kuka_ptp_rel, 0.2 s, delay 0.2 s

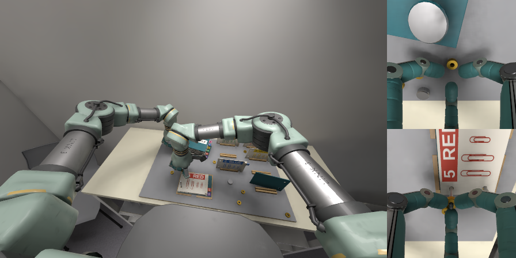R joints 87 -4 -105 87 -120 90 96, 426 108 71, 0 0 -100, -87 50 0, 11, tips 0 -14 132, 11 6 132, -12 7 132. L joints 88 27 -114 73 -106 78 -127, 586 200 40, 0 0 -100, -87 -50 0, 22, tips 0 18 132, 16 -9 133, -16 -10 133. Torso joints 367. Base. Camera 110 14 629, 74 11 -67, 15 -99 0

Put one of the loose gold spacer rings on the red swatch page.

R: PTP_REL {A1 -1.09, A2 -0.17, A3 -0.58, A4 -0.78, A5 -0.60, A6 -0.74, A7 0.00}
R: GRIP(0.0)
L: GRIP(21.3)
